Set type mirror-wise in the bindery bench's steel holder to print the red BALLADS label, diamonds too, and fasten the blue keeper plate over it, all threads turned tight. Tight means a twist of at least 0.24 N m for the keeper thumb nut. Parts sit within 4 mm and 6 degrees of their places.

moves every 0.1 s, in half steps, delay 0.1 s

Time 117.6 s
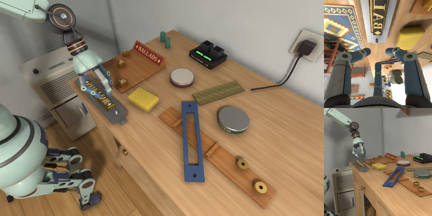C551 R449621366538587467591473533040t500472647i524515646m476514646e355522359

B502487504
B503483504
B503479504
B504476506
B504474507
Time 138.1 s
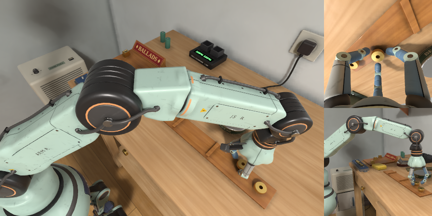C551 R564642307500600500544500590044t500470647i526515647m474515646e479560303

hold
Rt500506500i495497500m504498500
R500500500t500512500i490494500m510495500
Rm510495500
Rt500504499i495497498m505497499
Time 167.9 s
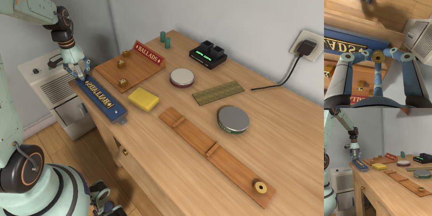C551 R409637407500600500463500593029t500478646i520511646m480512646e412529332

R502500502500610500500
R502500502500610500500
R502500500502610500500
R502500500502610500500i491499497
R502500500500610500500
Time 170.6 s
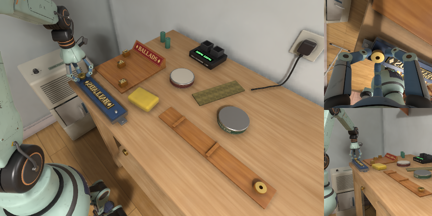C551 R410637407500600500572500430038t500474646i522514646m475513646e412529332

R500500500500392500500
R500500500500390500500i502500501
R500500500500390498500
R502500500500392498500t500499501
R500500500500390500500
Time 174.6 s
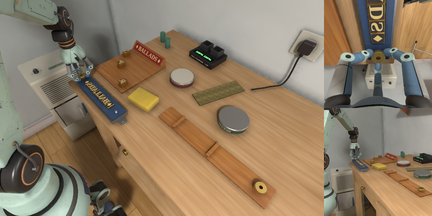C551 R410637407500600500400500490029t500478646i520511646m480511647e412530332

R502500500500606500500
R502500500500604500500
R500500500500606500500i489498496m507492496
R500500500500608500500i487499496m507491496
R500500500500606500500i486501496m506489496
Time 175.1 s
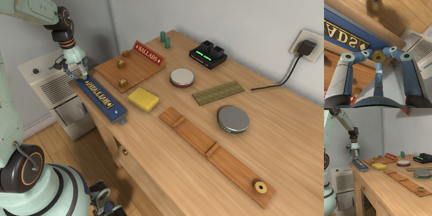C551 R410637407500600500438500579029t500478646i522508646m483513647e412530332

R500500500502606502500m505488496
R500500500502606502500
R500500502500608500500
R498500502500608500500i484505496m503486496
R500500502500608500500
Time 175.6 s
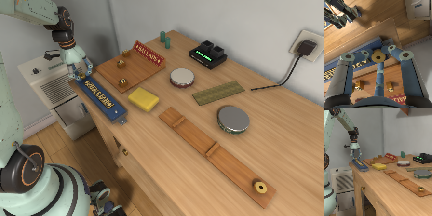C551 R410637407500600500533500594029t500478646i523502646m486517646e412530332

R502500502502604502500
R502500502502586500500
R502498500500562500500t501508497i488512498
R504498500500536500500
hold
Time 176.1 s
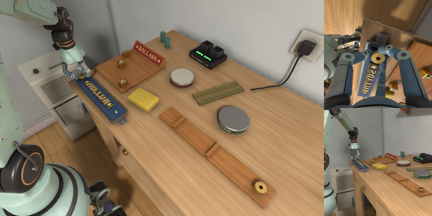C551 R409638407500600500588500547028t500478646i521497644m491521645e412530332

hold
hold
R504492498t501506497i494509500m499487498
R504486498t500502499i498503500m500496500
R504482498t500499500i501501500m499500500
R504478500t500497500i502502500m497501500
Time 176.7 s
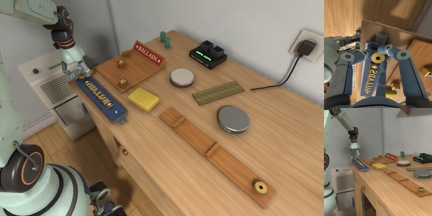C551 R409637407500600500589500545030t500477647i521496644m492522645e412530332

Rt500496500i503503500m495502500
R502496498t500494499i504510501m489499501
Rt500497500i503512502m489496501
Ri502512502m491495501
Ri500508502m494495501
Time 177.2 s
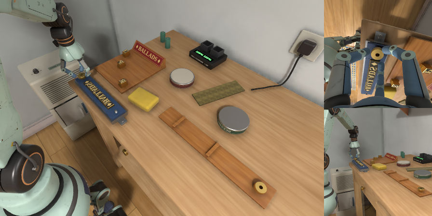C551 R410634407500600500590500544039t500471646i525507645m481520646e412529331

R500500500500496500500i500505501m496496501
R500500500500488500500
R500500500500480500500i500502500
R500502500500472500500
R500502500500464500500m500499500
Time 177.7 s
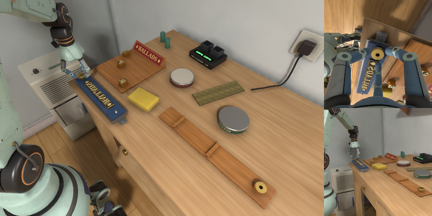C551 R410634407500600500584500554041t500471647i525514647m476515647e412529331

R500502500500458500500
R500502500500456500500
R500502500500456500500
R500502500500456500500
R500502500500456500500
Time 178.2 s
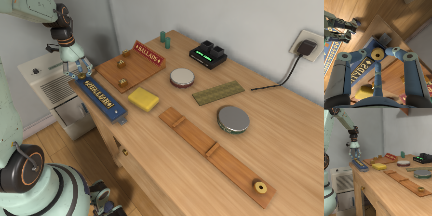C551 R410635407500600500556500583041t500471647i525514647m476514647e412529331

R500502500500456500500
R500502500500456500500
R500502500500456498500
R500502500500456498500
R500500500498458500500
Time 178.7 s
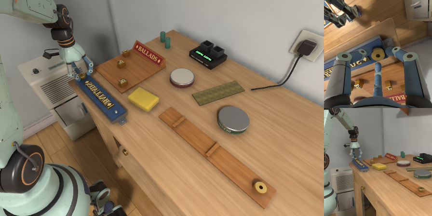C551 R410636407500600500517500599041t500471647i525514647m476514647e412529331

R500500500498458500500
R500502500500462500500
R500502500500466500500
R500500500500472500500
R500502500500480500500
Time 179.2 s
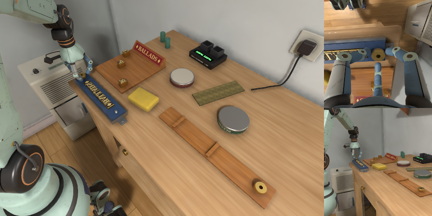C551 R410636407500600500481500598041t500471647i525514647m476514647e412529331

R500506500500488500500
R500508500500494500500
R500512500500496500500
R500514500t500506500i495497500m505497500
Rt500510500i491495500
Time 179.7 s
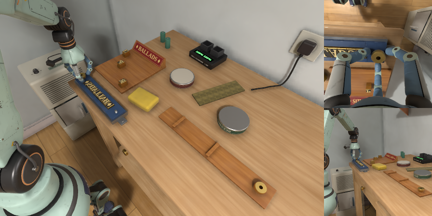C551 R410638407500600500472500596041t500472647i525514647m476514647e412530332

Rt500505500i496498500
Rt500501500i500500499m505497500
Rt500502499i497497498m501499499
Rt500507498i490493496m507496497
Rt500512495i484489493m512493494
Rt500515494i480487491m516491492
hold
Ri482486490
Ri483485490
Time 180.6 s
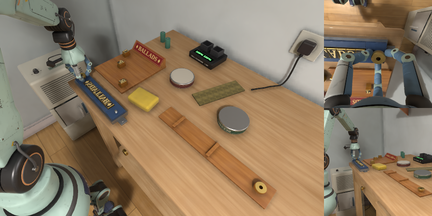C551 R410638407500600500472500596029t500478646i520515647m482510646e413530333

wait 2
R500504500500526500500t500516493i481482488m518491490
R500504500500552500500t500517493i480482488m518490490
R498504500500566500500
R498502500500570500500i476486487m514487491
R496502502502562500500i474490488m511484492
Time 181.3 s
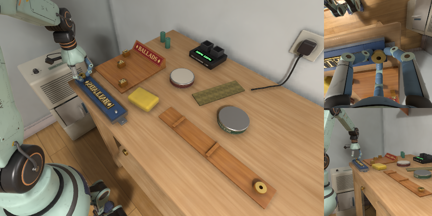C551 R410639407500600500504500600028t500479646i524509647m486514645e413530333

R494502503502546500500t500516493i472495488m507482493
R492502503502526500500i469498488m504479493
Ri468499487m504478493
Rt501516493i468500487m504476492
R493504505500506500500
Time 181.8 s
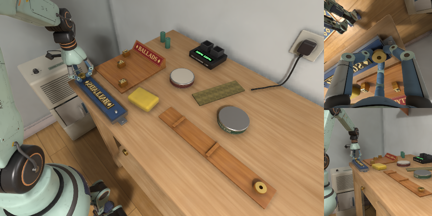C551 R411639407500600500535500594029t500479646i526507647m489516645e413530332

Rt501516493i468500487m504475491
hold
Rt501513495i475498490m506482493
R496502504t500504499i492499498m503495499
Rt500499500i501501500m500501500
Rt500497500i503502500m497501500
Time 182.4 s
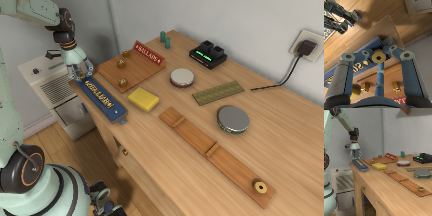C551 R410638407500600499536501593030t500478647i526506647m488517645e413530333

Rt500495500i504504500m495501500
Rt500493500i502507500m490501501
Rt500493500i499505500m489498501
Rt500493501i497504500m493499501
Rm494499501
